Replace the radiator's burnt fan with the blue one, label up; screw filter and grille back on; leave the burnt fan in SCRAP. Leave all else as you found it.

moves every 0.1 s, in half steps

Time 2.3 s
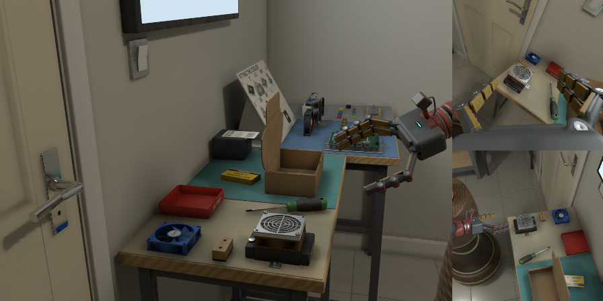C518 R561580466410543499481460590132e624448449

R501496498500500500460
R499500508497500497460
R498506525491500490460
R494514552486500478500
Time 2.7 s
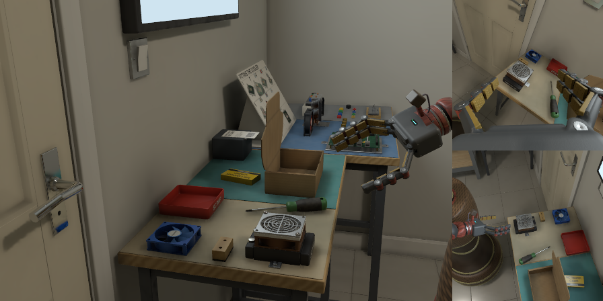C518 R561581470412547497479466592128e623447449

R490524577477502468460
R487528597477508463460
R487530604480512462460
R489528603483516464460
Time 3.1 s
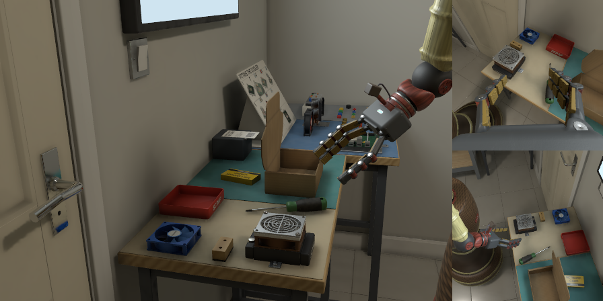C518 R558588491427568491477488597094e615446454

R489526603488520468460
R486532595490522474463
R484542580492522479500
R485544559497520483500
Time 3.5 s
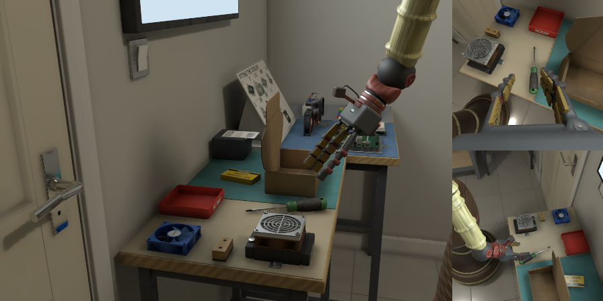C518 R555597510440580495491499600057e608450462

R489536535499516488500
R494522513
R499508502501504498500
hold
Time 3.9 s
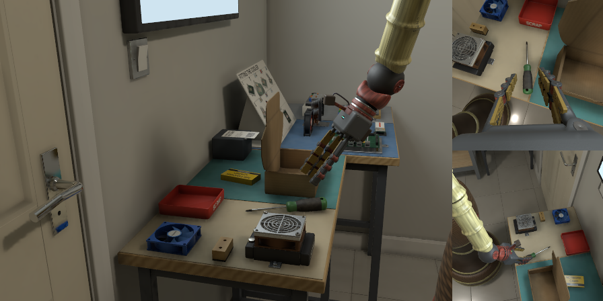C518 R553602514443582497496500600053e605454465

hold
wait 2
R502496496
R501494494
hold
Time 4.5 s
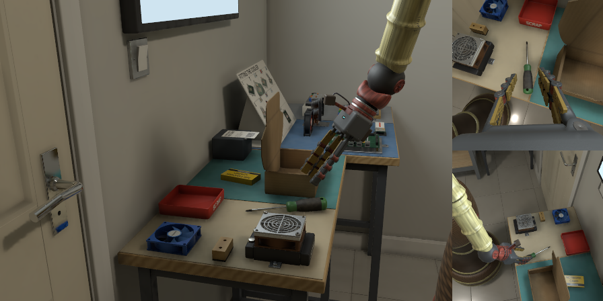C518 R553602514443582498496500600053e605453465

hold
R501496498
hold
R502498496
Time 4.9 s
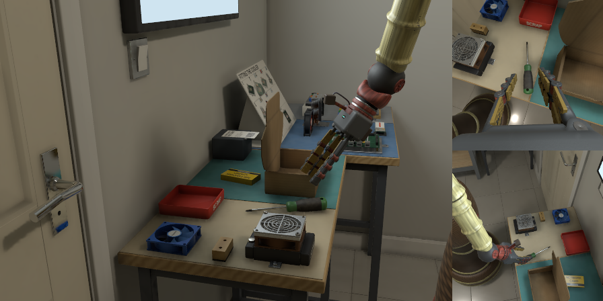C518 R553601514443582498496500600053e605453465

R502506496
R502514496
R501528498
R501540498
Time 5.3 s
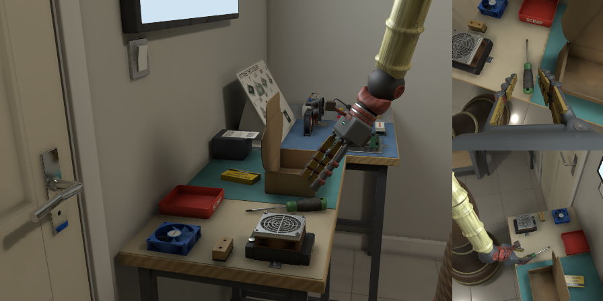C518 R554606513443582498496500600053e605456467

R502544496
R503540497502502501500
R502536496
R502532496
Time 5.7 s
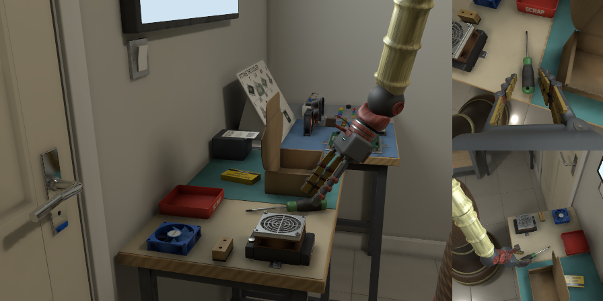C518 R554615513443582498497500600053e604462472

R501524498
R501514498
R499504497
hold
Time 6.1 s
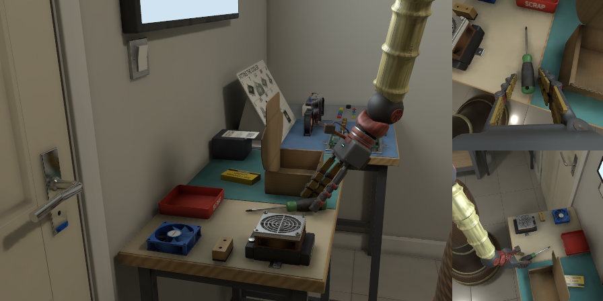C518 R554619513443582498497500600053e604466474

hold
R501496498500500500467
hold
hold
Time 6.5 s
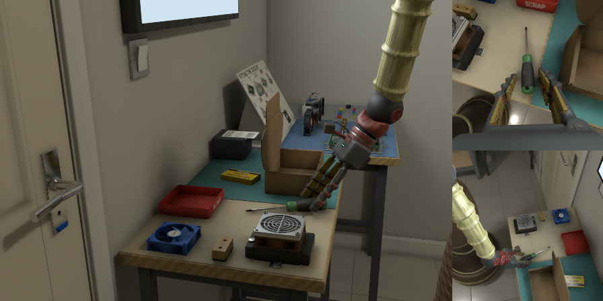C518 R554619513443582498497500600051e603466474

hold
hold
hold
hold
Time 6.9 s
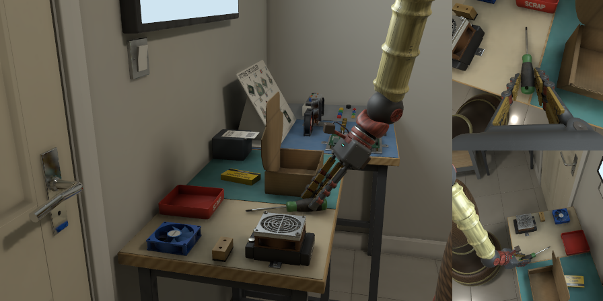C518 R554619513443582498497500600033e603466474

hold
hold
R502490496
R502478496
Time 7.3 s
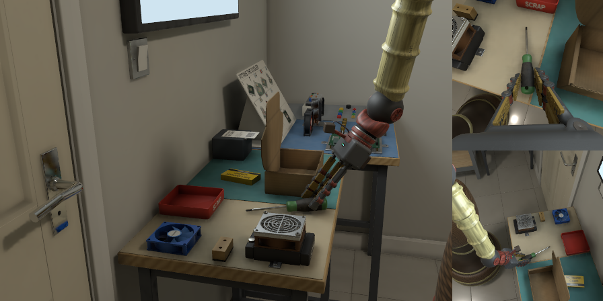C518 R554618513443582498497500600032e604465474

R501456498
R502438496
R501424492498500499500
R503418484495500496500
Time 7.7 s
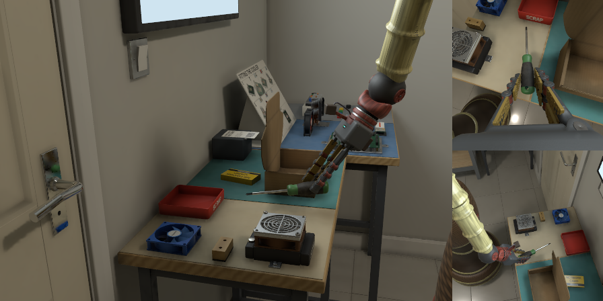C518 R554605513443582498497500600032e605457467

R509418469491500490500
R515422452488502484500
R520430436485502480500
R523440425485504476500
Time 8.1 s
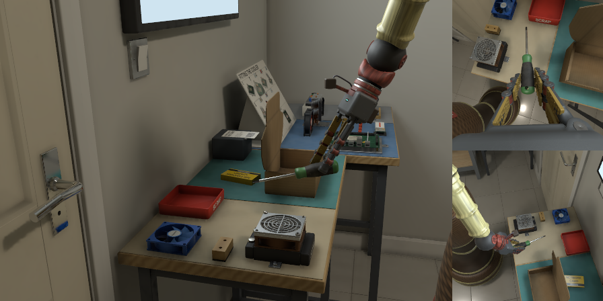C518 R557590502454588492500509600032e606443454

R526450417487506475500
R527454414490506474500
R528458412490506474500
R530462413492508474500
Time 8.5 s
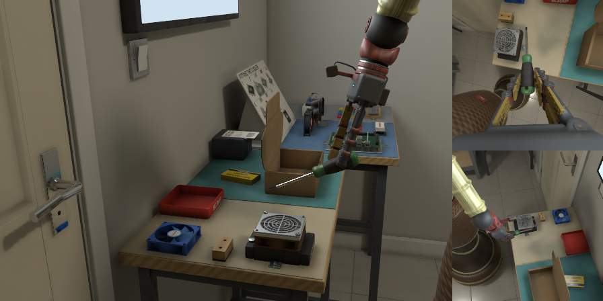C518 R563581484471595488507515599032e606432437

R528468412494510473500
R529470410497510472500
R531472406500512470500
R533474401504514467500
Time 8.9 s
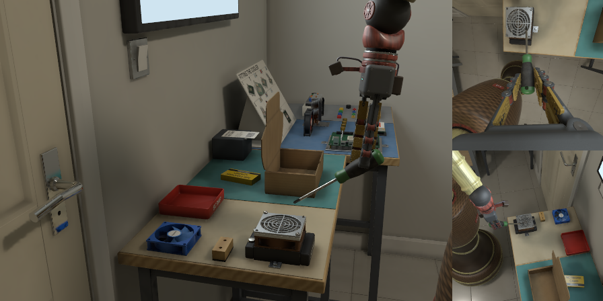C518 R570575466490599490519512597032e609425419

R532482405508514468500
R527492414509514471500
R517508437507510479500
R506528468506506487500
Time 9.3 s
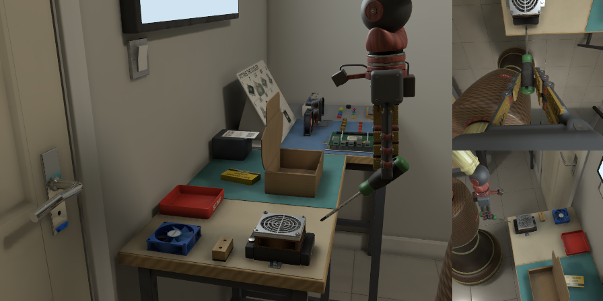C518 R575575450508600497528500596032e611422406

R497546488
R492554499
R494544504
R497530501
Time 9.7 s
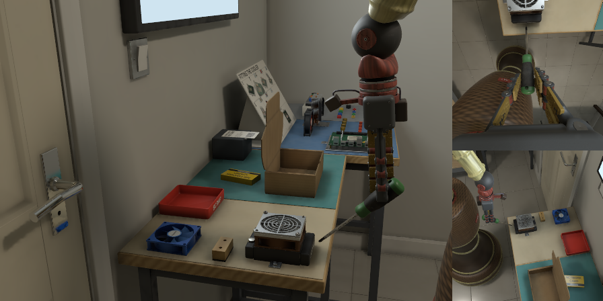C518 R573586450510599497529500596032e602425414

R501514498
Re499514497
Re503512493
R502496501500502500500
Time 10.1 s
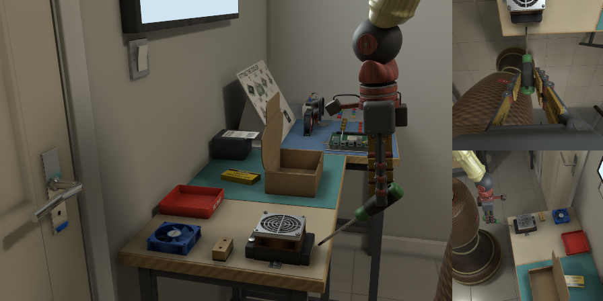C518 R573587450510599497529500596032e602427415

hold
R500498500500500500500
R497500501
R495502502
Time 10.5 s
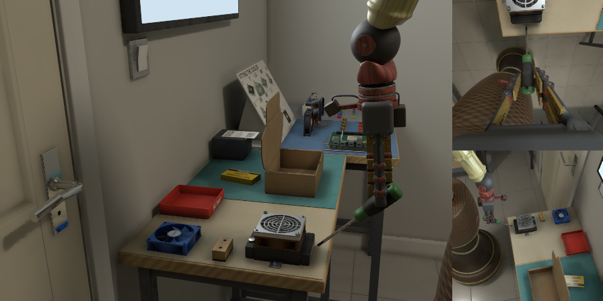C518 R572587450510599497530500596032e601427415

R489500506
R479498508
R469488510501500503500
R462476512502500505500
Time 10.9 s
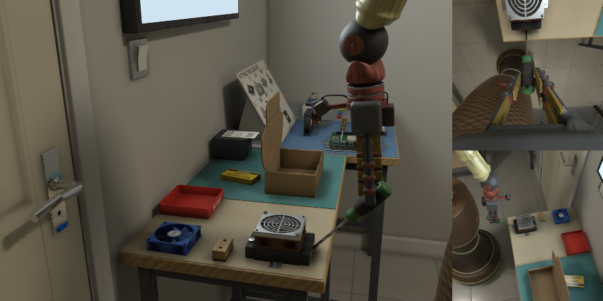C518 R567587452510599497530500596032e599428416

R454466515503500508500
R452464514502500510500
R451468516
R451474516501500507500
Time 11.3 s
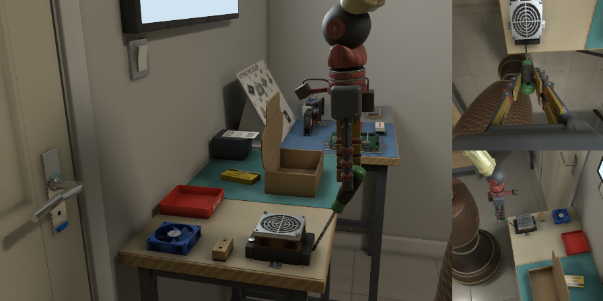C518 R557580455506600498529500596032e599427414

R448478518503500508500
R451482517503500508500
R459488513503500508500
R466492511
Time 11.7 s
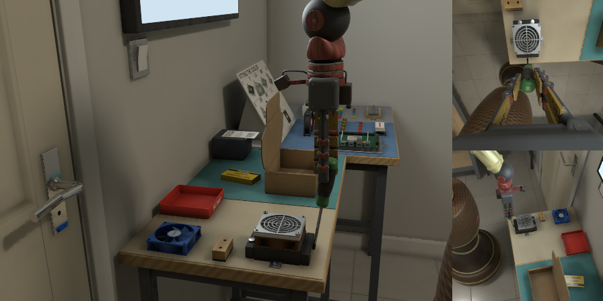C518 R547578458503600499529500596031e596427415

R477488507501500507500
R485478504
R496464500
R503450499
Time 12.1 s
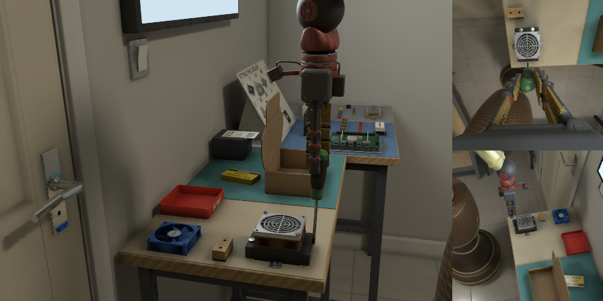C518 R543573459500600500529500596031e597427414

R505442498
R507442499500498500500
R503444499
R498448499
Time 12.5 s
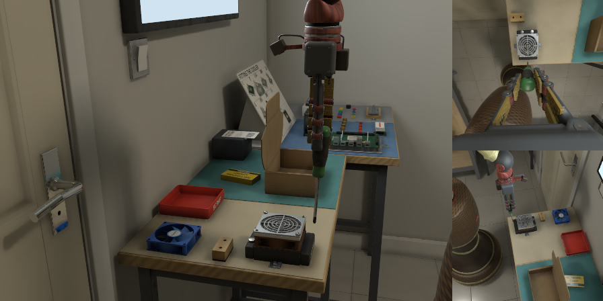C518 R544561459500600500529500596031e604424408

R491460491
R480476482500498500500
R470488474
R465496471
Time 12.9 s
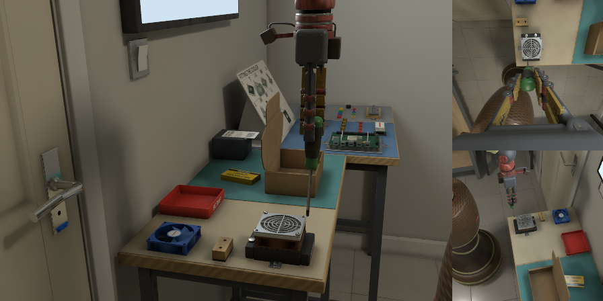C518 R539557455500600501528499596031e606423405

R468500473
R478500479
R490498489
hold
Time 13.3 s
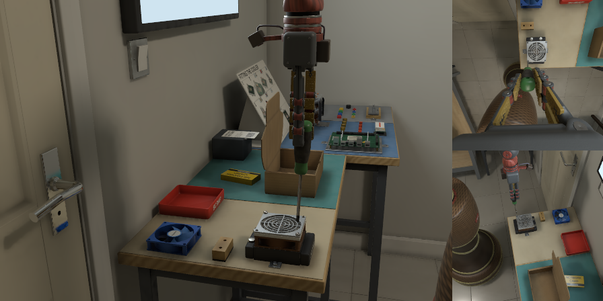C518 R534557451500600500528500596031e603423405

hold
hold
hold
hold
R505496504
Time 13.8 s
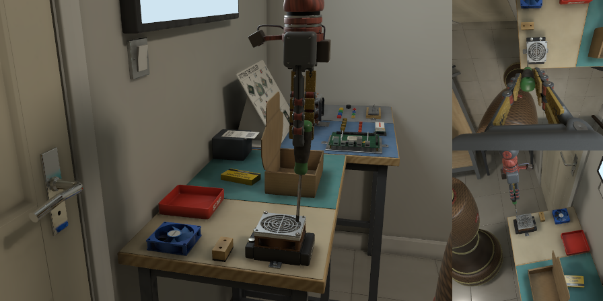C518 R534557451500600500528500596031e603423405

hold
hold
hold
R503500499
R504518502
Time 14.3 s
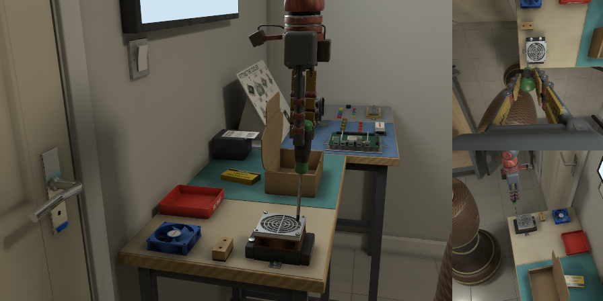C518 R534558451500600500528500596031e603423405

R504538502
R504538502
R504526502500492500500
R504510500500454500500
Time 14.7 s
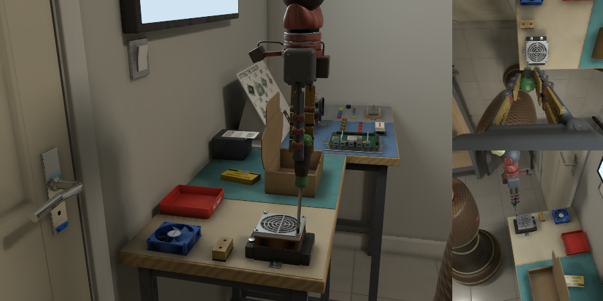C518 R534564452500600500526500597031e599425408

R506506501500412500500
R504506500500390500500
R504506500501386498500
R504506500501384498500
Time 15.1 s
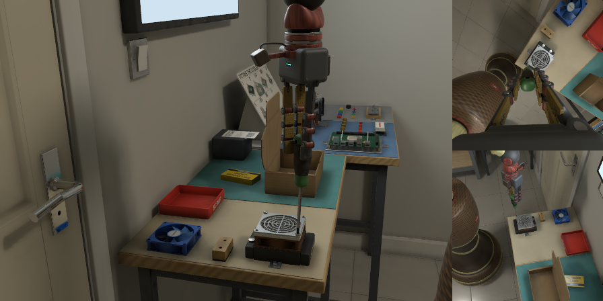C518 R535564452500600500456500590031e599425408

R506506501501384498500
R506506501502386501500
R506506501502386501500
R504506500503384499500
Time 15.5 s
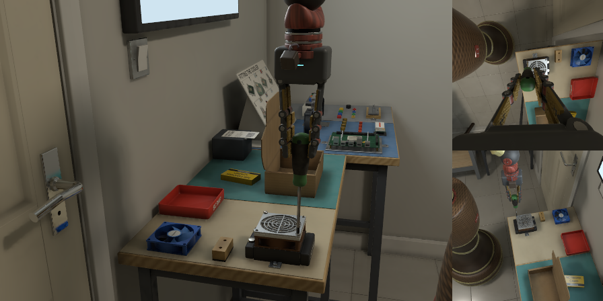C518 R535564452500600500404500528031e599425408

R504506502501384498500
R504506502501386498500
R504506500501386498500
R505506498503384499500
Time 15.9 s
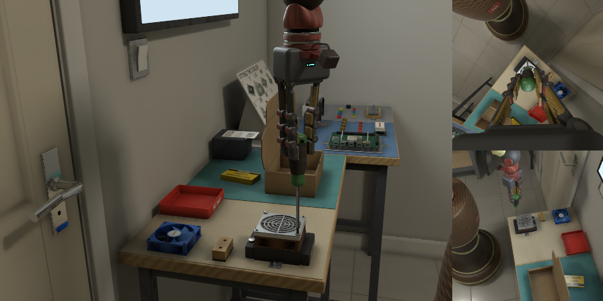C518 R534564452500600499415500447031e599425409

R504506500503384499500
R504506500501386498500
R504506500501386498500
R504506500503386499500
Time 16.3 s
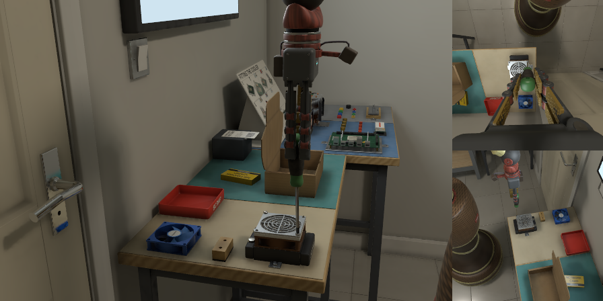C518 R534564452500600499482499402031e599425409

R504506500503384499500
R504506500503384499500
R504506500503386499500
R504506500503386499500
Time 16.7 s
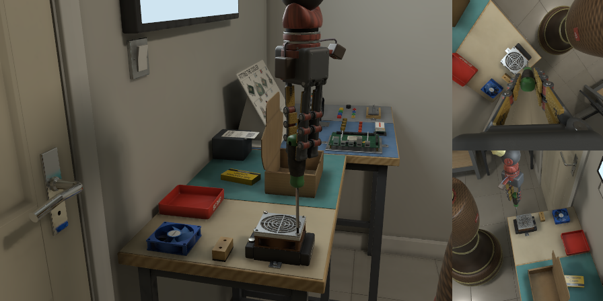C518 R534564452500600499561499421031e599426409

R504506500504384500500
R504506500504384502500
R504504500504392502500
R504494500502432501500
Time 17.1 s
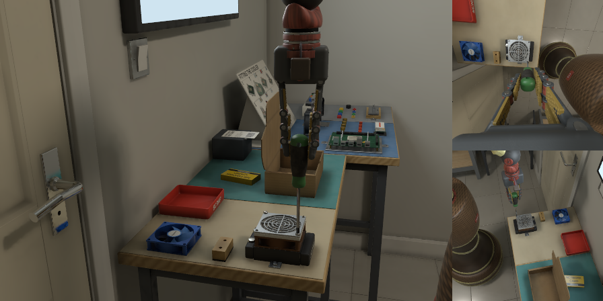C518 R534564452500600499600500491031e599426409

R504486500502482501500
R504484500502540501500
R504488500502586501500
R504494500500608500500
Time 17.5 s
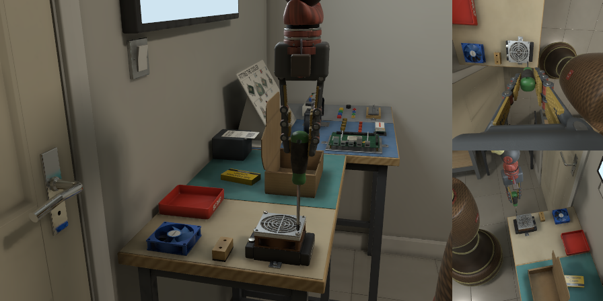C518 R534563452500600500595500470031e601425407

R502496501499614502500
R501498503499614502500
R504498502497614501500
R504498502498612499500
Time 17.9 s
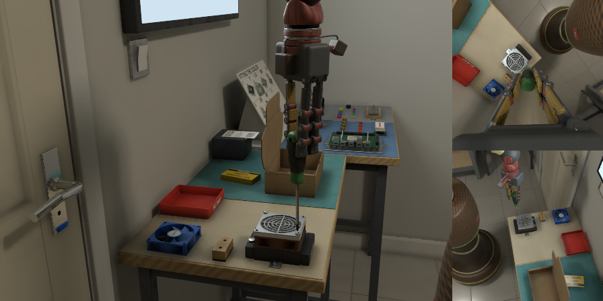C518 R534563452500600500542500409031e601425407

R504496502500612500500e491498505
R504496500500614500500
R504498500499614502500
R504500500499614502500
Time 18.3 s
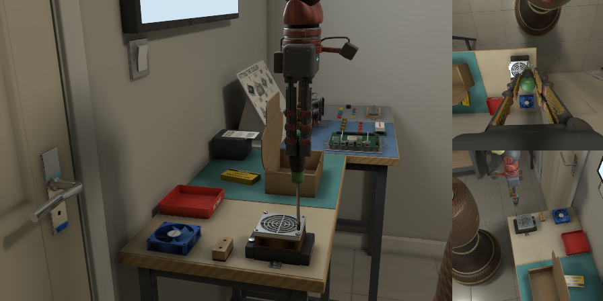C518 R535563452500600500461500408031e600425408

R504496500499614502500
R504496500500614500500
R504496500500612500500
R503498499499612502500
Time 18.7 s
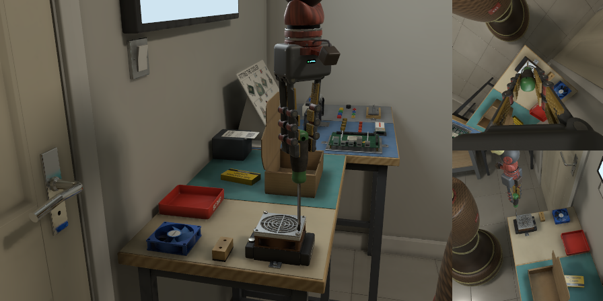C518 R535563452501600500406501467031e601425407

R503498499499614502500
R504496500499614502500
R503496499499614502500
R503496499499614502500
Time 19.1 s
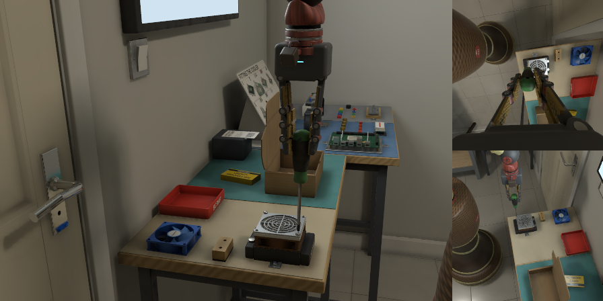C518 R535563452500600500412500548031e601425407

R503498499500614500500
R502498501500612500500
R503498499499612502500
R503498499499614502500
